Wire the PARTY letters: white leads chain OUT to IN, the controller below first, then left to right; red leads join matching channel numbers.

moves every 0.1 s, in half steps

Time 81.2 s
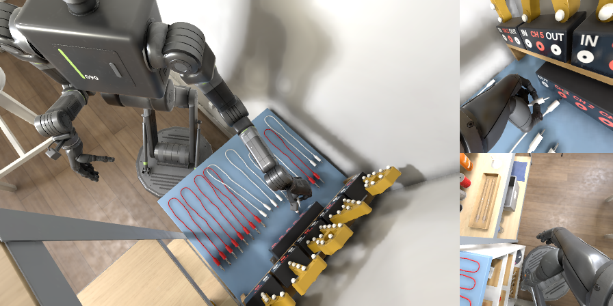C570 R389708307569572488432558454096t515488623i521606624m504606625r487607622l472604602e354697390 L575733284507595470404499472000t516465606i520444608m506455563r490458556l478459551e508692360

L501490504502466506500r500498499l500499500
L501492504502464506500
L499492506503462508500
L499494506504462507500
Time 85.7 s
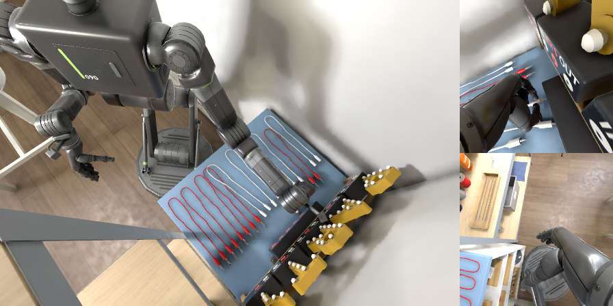C570 R389708307569572489432558454096t515488623i521606624m504606625r487607622l472604602e354697390 L581735283511597478434491425000t515465606i521445608m506455563r490457556l478458551e509687335

L496496498t503488494i500513492
L490496507i499511493e500504514
L488498511t505488493i503512492
Lt504491496i502509495
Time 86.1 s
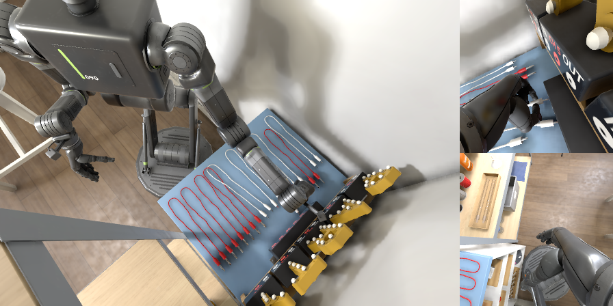C570 R389708306569572488432558454096t515488623i521606624m504606625r487607622l472604602e354697391 L580734284511597478434491426000t515465606i519445608m506455563r490457556l478458551e508688337

Lt503495498i501506497
hold
hold
Lt501494497
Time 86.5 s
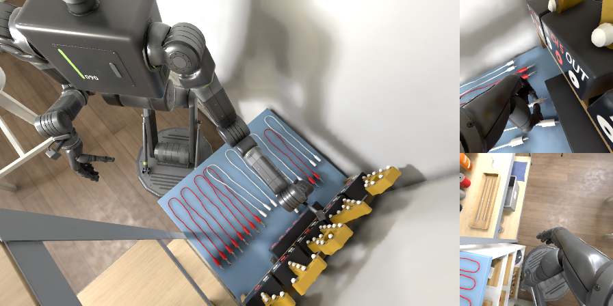C570 R389708306569572488432558454096t515488623i521606624m504606625r487607622l472604602e354697391 L580734284511597478434490426001t516466606i519445609m506455563r490457556l478458551e508688338

L501500497500496500500
L501504494498492504500
L502506492499490506500
L503504493499490506500
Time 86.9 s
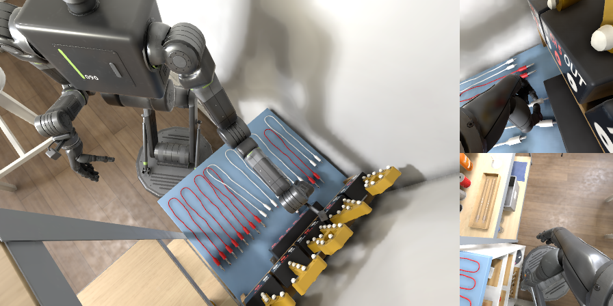C570 R389708306569572488432558454096t515488623i521606624m504606625r487607622l472604602e354697391 L581735284510597478437488423000t516466606i519445609m506455563r490457556l478458551e509687335

L504500492
L504498492
hold
L504496495t502493497i502508495
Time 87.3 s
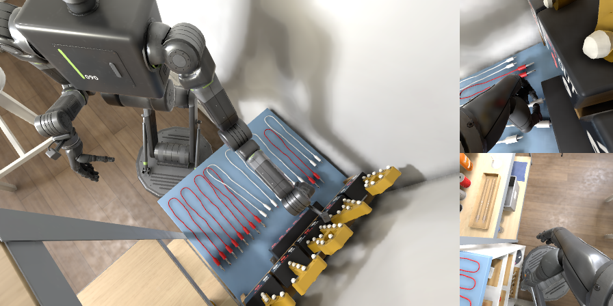C570 R389708307569572488432558454096t515488623i521606624m504606625r487607622l472604602e354697391 L581736283509597478440487421000t515465606i519445609m506455563r490457556l478458551e510685333

Lt502492496i502509494
Lt502491495i502510493
Lt503489495i502511493
L499498496t503488494i503513492
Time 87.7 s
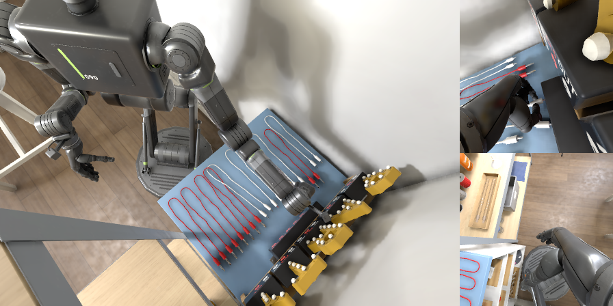C570 R389708307569572488432558454096t515488623i521606624m504606625r487607622l472604602e354697390 L581736283509597478440487421000t515465606i519445608m506455563r490457556l478458551e510685333

L496498501
L492500506
L492500506
Lt502491496i502509494
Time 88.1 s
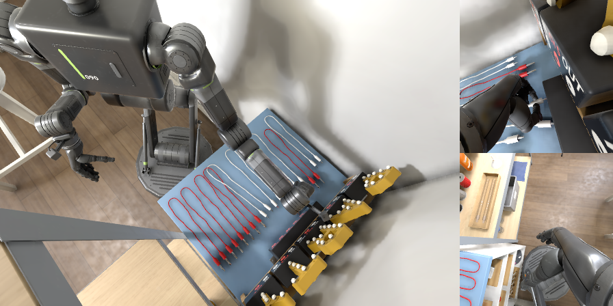C570 R389708306569572489432558454096t515488623i521606624m504606625r487607622l472604602e354697390 L581736283509597477440487421000t516465606i519445608m506455563r490457556l478458551e509686334

L496498501t501495497i501506496
hold
L497498499500498500500
hold
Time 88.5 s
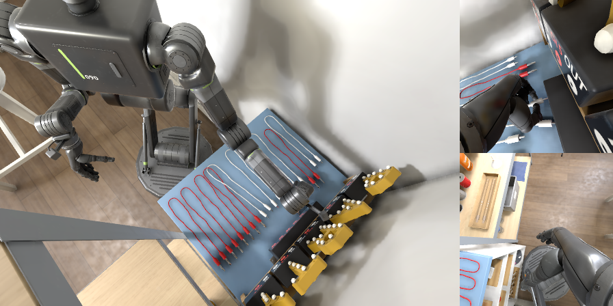C570 R389708306569572488432558454096t515488623i521606624m504606625r487607622l472604602e354697391 L580736284509597477440487421000t516465606i519445608m506455563r490457556l478458551e509686334

hold
L501502497499498503500
L501506494498498504500
L504502492497498502500
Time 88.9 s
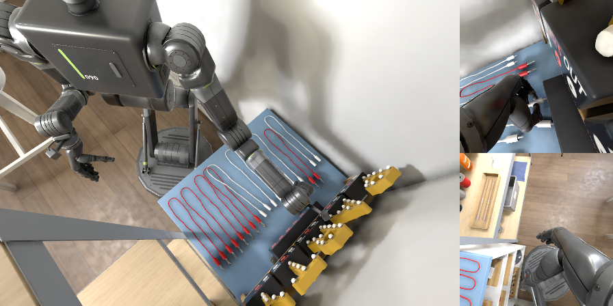C570 R389708306569572489432558454096t515488623i521606624m504606625r487607622l472604602e354697391 L581737283508597477441486420000t516465606i519445608m506455563r490457556l478458551e509686333

L504498492
L504494495
hold
Lt502494497i502508495
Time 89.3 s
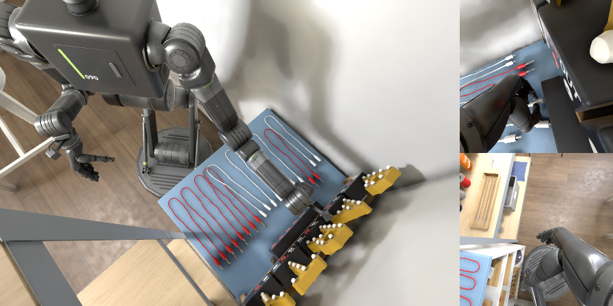C570 R389708307569572488432558454096t515488623i521606624m504606625r487607622l472604602e354697391 L581737283507597476442485420000t515465606i519444608m506455563r490457556l478458551e510685333

Lt502492497i502509495
Lt502491496i502511494
L497500499t502489495i502512493
L492502503t502488494i502513492
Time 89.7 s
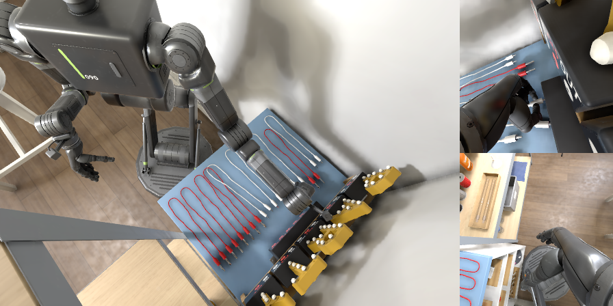C570 R389708307569572489432558454096t515488623i521606624m504606625r487607622l472604602e354697391 L581737283508597476442485420000t515465606i519445609m506455563r490457556l478458551e509685333

L490502507t502490495i502511493
Lt502494497i502508495
Lt502495497i499506496
Li497505497
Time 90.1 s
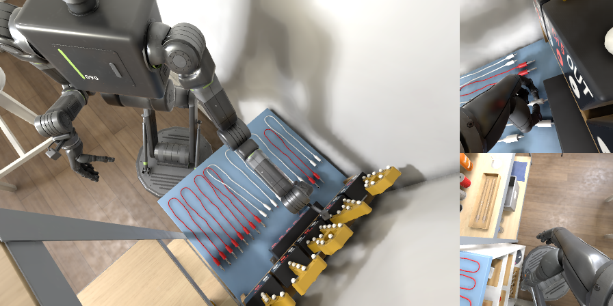C570 R389708306569572488432558454096t515488623i521606624m504606625r487607622l472604602e354697391 L580737284508597476442485420000t515465606i521445608m506455563r490457556l478458551e509686334

hold
hold
L499494498503504498500
L501490497504506495500
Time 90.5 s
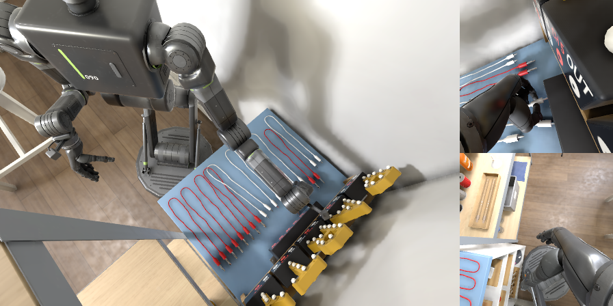C570 R389708306569572489432558454096t515488623i521606624m504606625r487607622l472604602e354697391 L580737284508597476441485421000t516465606i519445608m506455563r490457556l478458551e509686334

L502488496504506495500
L503490493503506498500
L504494492
L504496492
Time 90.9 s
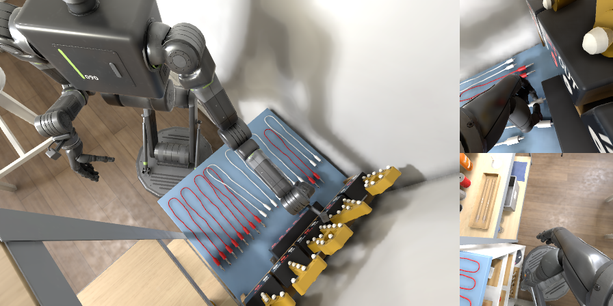C570 R389708306569572489432558454096t515488623i521606624m504606625r487607622l472604602e354697391 L581735283509597478438488423000t516465606i519445608m506455563r490457556l478458551e509686334

hold
Lt502494497i501508495
Lt502492497i501509495
Lt502491496i502510494
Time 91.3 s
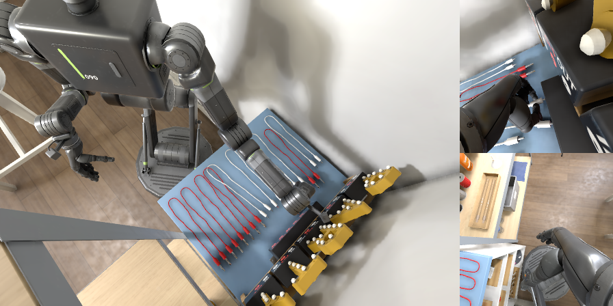C570 R389708307569572488432558454096t515488623i521606624m504606625r487607622l472604602e354697390 L581736283509597478438488423000t515465606i519445608m506455563r490457556l478458551e510686334

Lt502490495i502511493
L499498498t503488494i503513492
L492498503499500498500
L490498507
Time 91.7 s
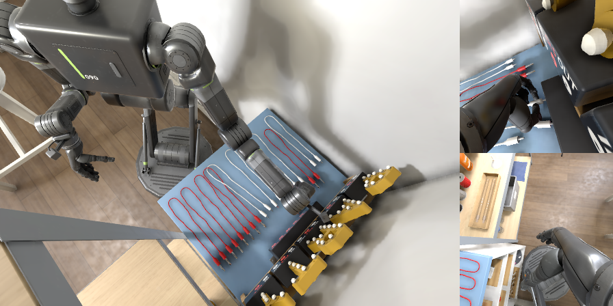C570 R389708306569572489432558454096t515488623i521606624m504606625r487607622l472604602e354697390 L581736283509597478437488423000t515465606i519445608m506455563r490457556l478458551e509686334

Lt503492496i501509494
L496498501t502495498i501507496
hold
hold
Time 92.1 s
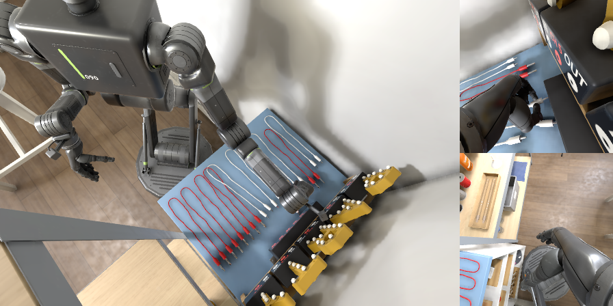C570 R389708306569572488432558454096t515488623i521606624m504606625r487607622l472604602e354697391 L580736284509597478438488423000t516465606i519445609m506455563r490457556l478458551e508687335

L499494498499510496500
L501492497499520491500
L503492498497522492500
L504492495498518494500
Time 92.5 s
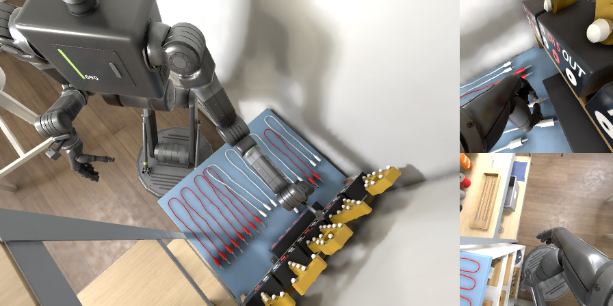C570 R389708306569572489432558454096t515488623i521606624m504606625r487607622l472604602e354697391 L581735284511597477431490428000t516465606i519445609m506455563r490457556l478458551e508688339

L506494494
L506496491499504498500
hold
L501496494499500498500t501494497
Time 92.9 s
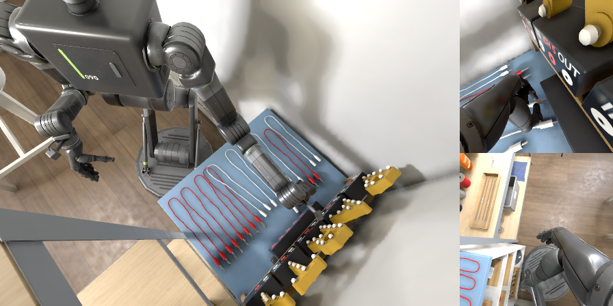C570 R389708307569572489432558454096t515488623i521606624m504606625r487607622l472604602e354697391 L582734283511596475426491433000t516465606i519445609m506455563r490457556l478458551e508688340

Lt502493496i502509494
Lt502491496i502510494
Lt502490495i502511493
Lt502489494i502512492
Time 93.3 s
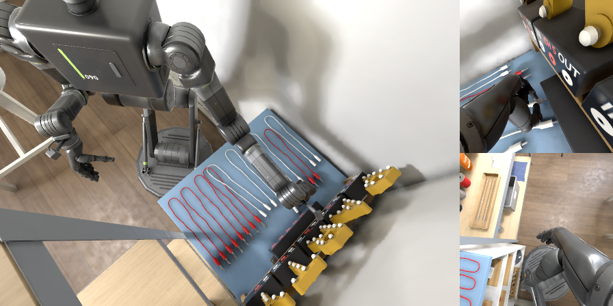C570 R389708307569572489432558454096t515488623i521606624m504606625r487607622l472604602e354697390 L582734283511596475426491433000t516465606i519445609m506455563r490457556l478458551e508688340

Lt503488494i502513491
L496498501i498512492
L488498508t504489494i499511493
L489498509t503488493i502512492
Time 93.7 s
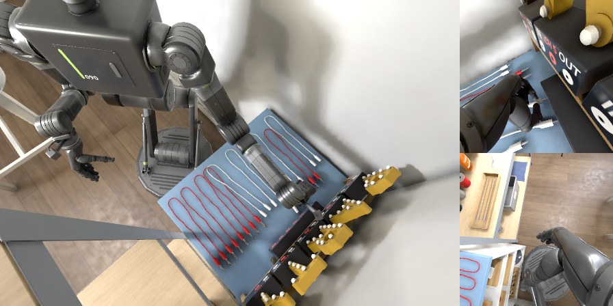C570 R389708306569572489432558454096t515488623i521606624m504606625r487607622l472604602e354697390 L581734283512596475426491433000t516465606i519445608m506455563r490457556l478458551e508689341

L492498506t502491496i502509494
Lt501495497i501506496
L497498499
hold
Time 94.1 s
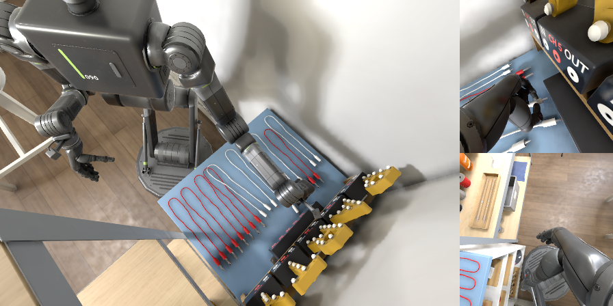C570 R389708306569572488432558454096t515488623i521606624m504606625r487607622l472604602e354697391 L581734284511596475426491433000t516465606i519445608m506455563r490457556l478458551e507689342

Lt501495498
hold
L500500500501498497500
L508506504501498490500
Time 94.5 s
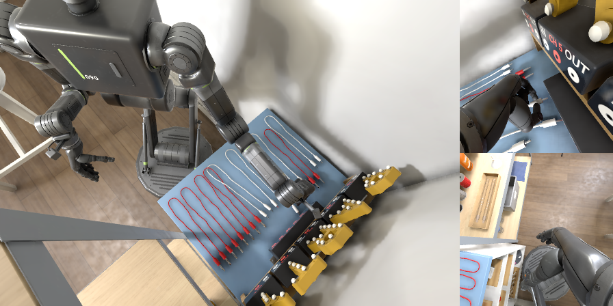C570 R389708306569572488432558454096t515488623i521606624m504606625r487607622l472604602e354697391 L581734284512596475427492433000t516465606i519445608m506455563r490457556l478458551e507689342

L513512508500498486500
L512516511501496483500
L508518509500498486500
L504516502
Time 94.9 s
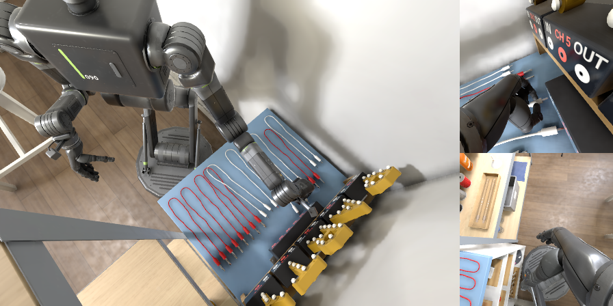C570 R389708307569572488432558454096t515488623i521606624m504606625r487607622l472604602e354697391 L584737286521594475427498431001t516465606i519445608m506455563r490457556l478458551e506690344

L502510499501500497500
L499504498
Lt501494497i501507496
Lt501493496i501508495
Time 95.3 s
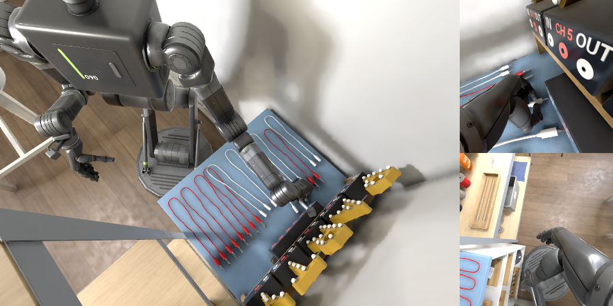C570 R389708307569572488432558454096t515488623i521606624m504606625r487607622l472604602e354697391 L584739286524594475427500431001t516465606i519445608m506455563r490457556l478458551e506690344

Lt501491496i502510495
Lt501492496i502509495
Lt500497499i500504498
Lt500501500i498500500
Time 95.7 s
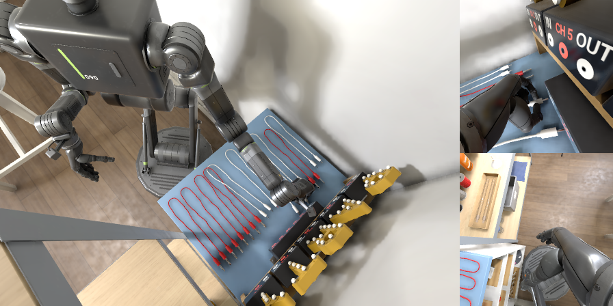C570 R389708306569572488432558454096t515488623i521606624m504606625r487607622l472604602e354697390 L584739286524594475427500431000t516465606i520445608m506455563r490457556l478458551e506690344

Li499499500
Lt500502500i499498500
Lt500503500i499497500
Lt500505500i499495499m500500501
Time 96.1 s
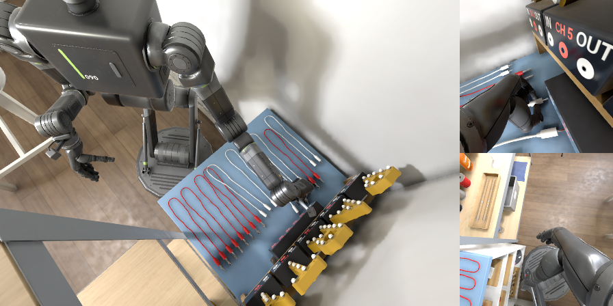C570 R389708306569572488432558454096t515488623i521606624m504606625r487607622l472604602e354697390 L584739286523594475427500431004t516468606i518442608m506455563r490457556l478458551e506690344

Lt500507500i499491499m500501505r500501502l500500503
Lt501505501i499491500m500502507r500502506l501502505
Lt501504501i500496500m500502508r500502504l501503506
Li500501500m500500506r500502506l500501503
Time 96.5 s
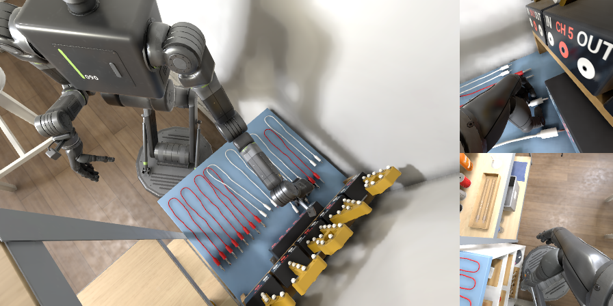C570 R389708307569572488432558454096t515488623i521606624m504606625r487607622l472604602e354697391 L584739286523594475427500431013t517474606i517433608m506457570r490459560l479460556e506690344

Lt501498500m500499505r500501506l500501504
Lt500495499i500504499m500499502r500500504l501500502
Lt500490497i501508496m500500498r500499499l501500499
Lt501487495i502511494r500500497
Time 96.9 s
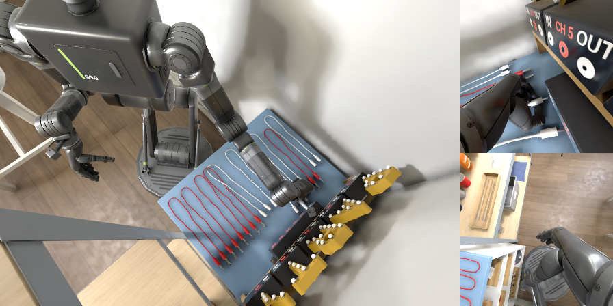C570 R389708306569572489432558454096t515488623i521606624m504606625r487607622l472604602e354697391 L584739286523594475427500431007t517469605i518438606m506457573r490459565l479460558e506690344

L497492502499500498500t500501501i499497501m500500501r500500501l500500501
L492484506498498497500t500505502r500500502l500501502
L484472513494498494500t499507503i498493504r500500502
L479462519492500491500t500503501i500498501r500500501l500500501e487514542
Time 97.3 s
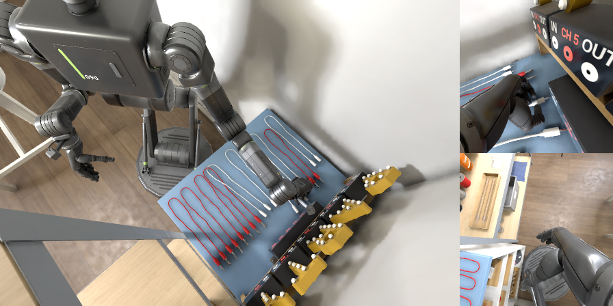C570 R389708306569572489432558454096t515488623i521606624m504606625r487607622l472604602e354697391 L583737288525593473428500431009t518470606i518435608m506457574r490459565l479461559e505692346

L481464518493500493500
L486472512494500494500
L492486506
L496494501
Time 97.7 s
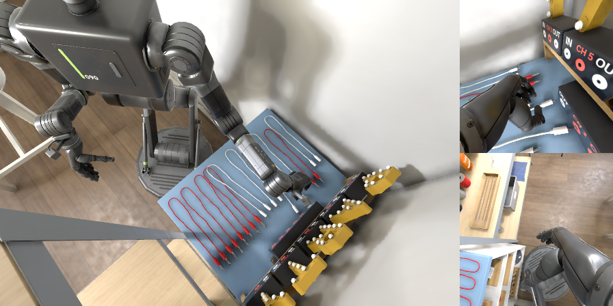C570 R389708307569572488432557454096t515488623i521606624m504606625r487607622l472604602e354697390 L580731291529591469428500431010t518471606i518435608m506457574r490460566l478461559e502693352

hold
hold
hold
L503504493506500506500
L508514487512500511500
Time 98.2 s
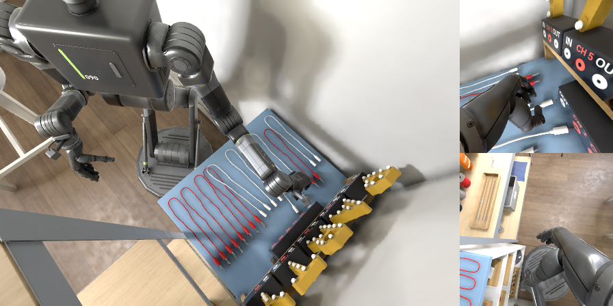C570 R389708307569572488432558454096t515488623i521606624m504606625r487607622l472604602e354697390 L580731290528591470428500431010t518471606i518435608m506457574r490460566l478461559e503693352

L514522481518500517500
L514524481519498518500
L510522486514498514500
L504522492
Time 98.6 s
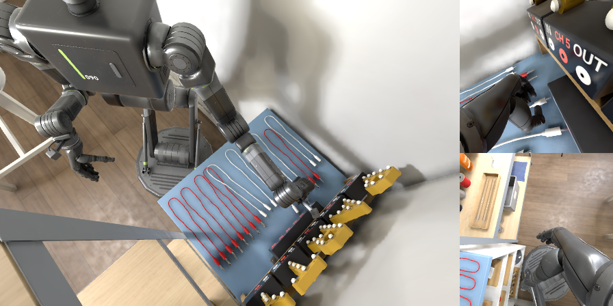C570 R389708306569572489432558454096t515488623i521606624m504606625r487607622l472604602e354697390 L583736288518596481428500430010t518471606i518435608m506457574r490460566l478461559e508689342

L501518497503500501500
L501512497
L501506497
hold
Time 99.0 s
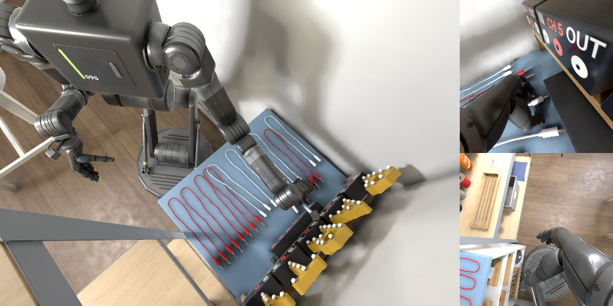C570 R389708307569572488432558454096t515488623i521606624m504606625r487607622l472604602e354697391 L583739287517597483428500430010t518471606i518435608m506457574r490460566l478461559e509689340

L499502498
Lt500500501
Li499500500
Lt500496501i500505501
Li500505500
L497502499t500496500i501505500
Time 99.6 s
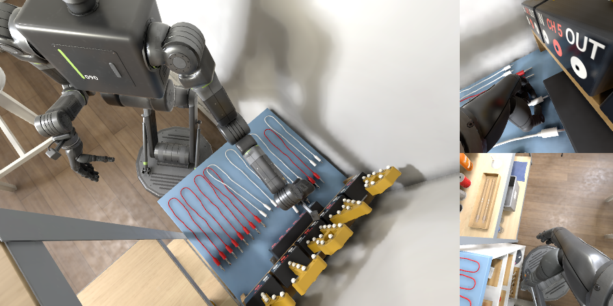C570 R389708307569572489432558454096t515488623i521606624m504606625r487607622l472604602e354697390 L584739287517597483428500430005t518468606i518439608m506457574r490460566l478461559e509688340

Lt500497500i501505500
Li501505500
Li500505500
Lt500500499i500502499
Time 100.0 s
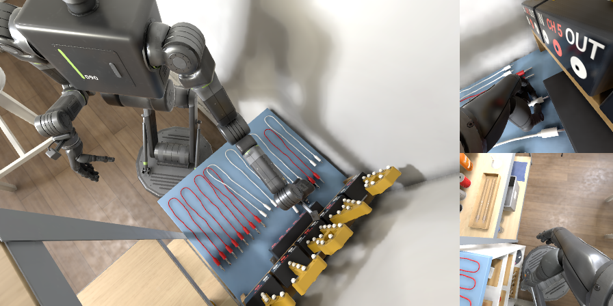C570 R389708307569572488432558454096t515488623i521606624m504606625r487607622l472604602e354697390 L584739287517597483428500430001t518466606i519443608m506457574r490460566l478461559e509688340

Lt501495497i501505496m500500498r500500498l501500498
Lt501490494i502509493m500500497r500500497
Lt501489494i502509494m500500497l501500497
Lt501489495i502510495m500500497r500500497
